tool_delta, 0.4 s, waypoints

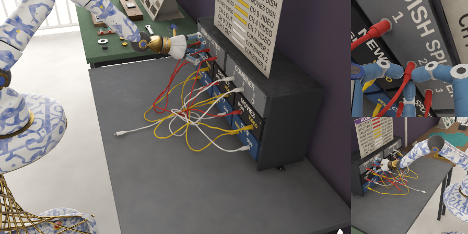R 106 590 1189, 92 27 27, 38 -49 -78, 16, tips 0 -18 132, 11 6 129, -15 9 132. Base. Camera 1628, 0 60 80, 100 1 0

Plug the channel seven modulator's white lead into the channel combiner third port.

R501501496500500500512t500496501i509505505m496503500 B500500500
